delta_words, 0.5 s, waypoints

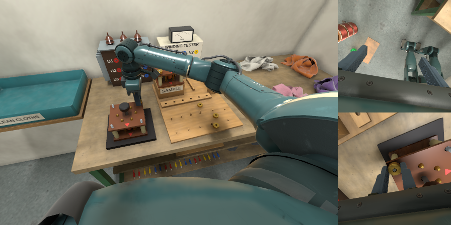R -130 404 440, 0 100 0, 9 0 -100, 26. L -468 201 1, 0 100 0, 87 0 50, 110. Base. Head -30 48. Camera 514, 0 74 67, 100 0 0

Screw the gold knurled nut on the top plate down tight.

R right 0 tipaway 0 open 15 L right 0 B500500500
